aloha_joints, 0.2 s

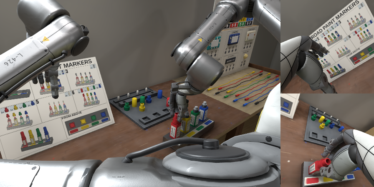R joints 110 52 -103 133 -112 83 -50, 463 -138 131, -1 0 -100, 92 -40 -1, 25, tips 15 30 134, 26 71 136, 7 71 135, -11 43 71. L joints 64 61 -39 123 61 -98 65, 635 229 274, 0 0 -100, -100 0 0, 104, tips 9 10 133, 25 -112 135, 7 -113 135, -11 -113 131. Torso joints 690. Base. Camera 41 371 530, 70 -56 -44, -61 -79 3
[1.121, 1.059, -0.673, 2.152, 1.069, -1.704, 1.142, 1.00, 0.009, 0.010, 0.133, 0.025, -0.112, 0.135, 0.007, -0.113, 0.135, -0.011, -0.113, 0.131, 1.911, 0.900, -1.792, 2.317, -1.963, 1.442, -0.873, 0.24, 0.015, 0.030, 0.134, 0.026, 0.071, 0.136, 0.007, 0.071, 0.135, -0.011, 0.043, 0.071, 0.690, 0.000, 0.000, 0.000]

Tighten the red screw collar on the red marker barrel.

[1.121, 1.059, -0.673, 2.153, 1.068, -1.705, 1.142, 1.00, 0.009, 0.010, 0.133, 0.025, -0.112, 0.135, 0.007, -0.113, 0.135, -0.011, -0.113, 0.131, 1.920, 1.075, -1.841, 2.398, -2.145, 1.127, -1.319, 0.24, 0.015, 0.029, 0.134, 0.026, 0.071, 0.136, 0.007, 0.071, 0.135, -0.011, 0.043, 0.071, 0.691, 0.000, 0.000, 0.000]
